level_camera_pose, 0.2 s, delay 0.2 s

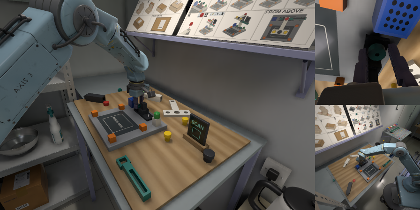R -80 327 641, 0 100 0, 49 0 87, 31. Camera 392, 2 44 90, 100 -5 0
R480582410500600500549500587031

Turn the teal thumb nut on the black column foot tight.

R480582411499600500547501588024
